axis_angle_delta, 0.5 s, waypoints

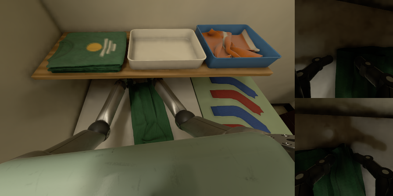R 709 -111 781, 43 -4 -90, 2 -100 5, 29, tips 0 -24 145, 23 102 129, 0 23 147, -23 101 131. L 695 85 780, 41 -3 -91, 0 -100 3, 37, tips 0 28 145, 23 -98 133, 0 -27 146, -23 -103 129. Base. Head -6 59. Camera 123 -7 1486, 51 -6 -86, -11 -99 0

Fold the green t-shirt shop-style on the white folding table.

right position: 0.0 0.0 -0.4; rotation: 0.01 -1.00 0.04 0.6; gripper: 3.0; thumb: 0.0 0.0 -0.1; index: 0.0 -0.1 0.0; middle: 0.0 0.1 0.0; ring: 0.0 0.1 -0.1
left position: 0.0 0.0 -0.6; rotation: -0.92 0.37 0.16 0.2; gripper: 3.7; thumb: 0.0 0.0 0.0; index: 0.0 -0.4 -0.4; middle: 0.0 0.0 0.0; ring: 0.0 0.0 0.0
base: 0.0 0.0 0.0
